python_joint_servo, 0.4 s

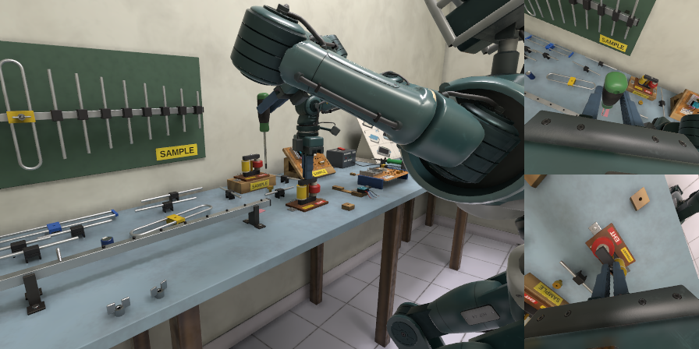R joints 110 18 -108 89 -70 79 8, 473 -42 99, 0 0 -100, -85 52 0, 8. L joints 121 36 -92 118 64 -87 -96, 507 110 306, 83 3 -55, 4 -100 0, 33. Torso joints 244. Base. Camera 4 739 323, 62 -75 -24, -77 -64 -2
right.servo_j([1.922, 0.308, -1.890, 1.547, -1.228, 1.383, 0.133])
right.gripper.move(0.008)
left.servo_j([2.117, 0.632, -1.603, 2.051, 1.118, -1.515, -1.669])
left.gripper.move(0.033)
torso.move(0.244)
base.move(0.000, 0.000, 0.000)

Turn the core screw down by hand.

right.servo_j([1.991, 0.289, -1.987, 1.559, -1.156, 1.313, 1.021])
right.gripper.move(0.000)
left.servo_j([2.117, 0.630, -1.603, 2.051, 1.117, -1.516, -1.668])
left.gripper.move(0.000)
